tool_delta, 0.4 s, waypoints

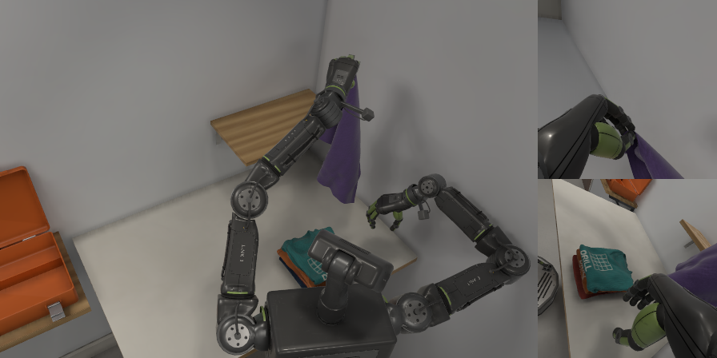R 424 1206 1041, 1 100 0, -98 1 21, 46, tips 14 17 125, 21 77 125, 4 77 125, -13 78 122, -28 80 109. L 271 753 1216, 31 50 81, -18 87 -47, 0, tips 16 -45 121, 21 -58 125, 5 -58 124, -13 -54 122, -28 -56 109. Base. Camera 1429, 3 70 72, 100 -5 0

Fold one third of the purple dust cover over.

R500500500500500500499t500500500i500499500m500499500r500500500l500499500 L494483482503498499500t501490496i499509497m499501499r500499500l500499500 B500500500
